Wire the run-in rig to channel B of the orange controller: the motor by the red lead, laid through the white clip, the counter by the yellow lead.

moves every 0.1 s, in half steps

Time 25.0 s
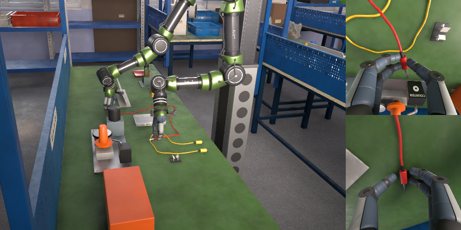C524 R414690691495600502468500405025t500477646i512520647m488518647e482594698 L488675579494600498526500403009t500514645i512486644m488491646e571605609

Rt500507499i500495500m500495500
Ri500495500m500495500
Rt500506500m500495500
Rt500505500i500496500m500495500
Rt500505500i500496500m500495500
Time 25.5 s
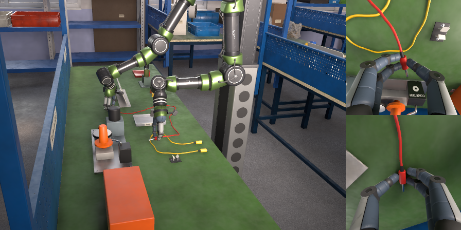C524 R413690690495600502468500405014t500482646i512516646m488512647e482594698 L488675579494600498526500403009t500514645i512486644m488491646e571605609

Rt500501500i500495500m500499500
R503504500i500496500 L501498502
R503496500t500507498i500496499m500493498 L500490500
R504482502t500521490i500487494m500483492 L500476500
R504456502t500533481i500477488m500474486 L497446500500500503500
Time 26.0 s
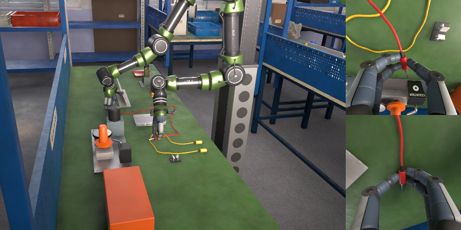C524 R413690690495600502468500405010t500484645i512512646m488510647e483594698 L488674579495600498526500403009t500514645i512486644m488491646e571605609

R504428502500498503500t500535478i500474486m500471483 L497414500
R507400503501496504500t500533479i500474486 L497384500499500506500
R508378501501494504500t500532480m500470483 L497366500
R508362501501494504500 L493356497499500506500t500479490i500509496m500529482
R508354504499494506500 L490356492498500504500t500476488i500512495m500531480
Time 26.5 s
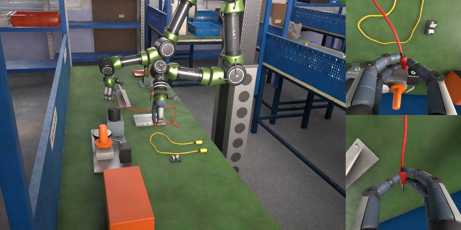C524 R414672690493600501471499404008t500486644i512512646m488510647e493599701 L487653579492600498526500403009t500514645i512486644m488491646e572605609

R512354514490494514500 L483364480499500506500t500473485i500515493m500533477
R517358527482492523500 L477374465499500506500t500471484i500516493m500534477
R525366549481490528500 L471388445499500506500
R533374567489490530500 L466398431496500505500t500474486i500513494m500532478
R536380582500492527500 L462406422496500505500t500479490i500509497m500529482
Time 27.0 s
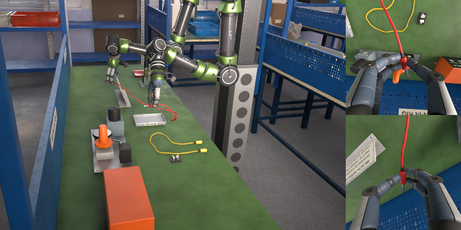C524 R417646696480598492476487404008t500486644i512512646m488510647e506604707 L482630571488599497526500403008t500514644i512486643m488492646e562606608

R536386589507496524500 L458408417496500505500t500481492i500507497m500527483
R528394598513498518500 L457410415499500506500
R517406608517498510500 L457410415499500506500
R500420618520500501500t500531481i500473485 L458412417499500506500
R487432627519500492500 L460416423496500505500
